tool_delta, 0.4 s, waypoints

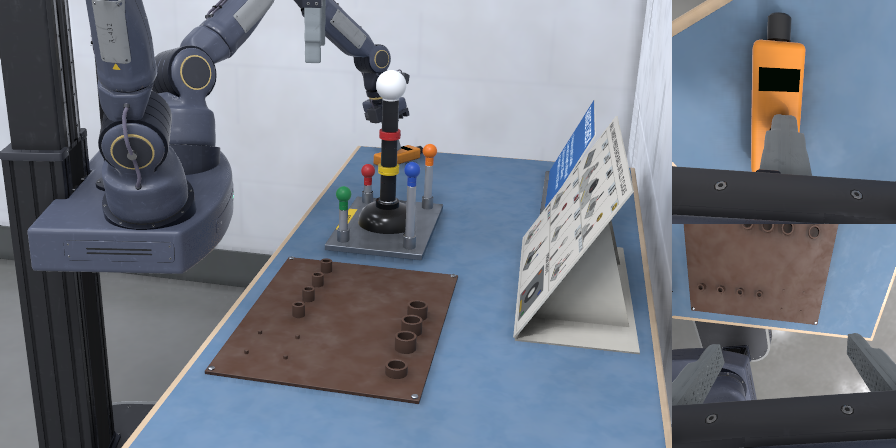R -27 253 1296, 0 100 0, -4 0 -100, 110. L 149 678 2207, 27 96 1, 63 -17 -76, 0. Base. Camera 1482, 0 37 93, 100 -1 0

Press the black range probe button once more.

R500500500 L502505471504496500540 B500500500
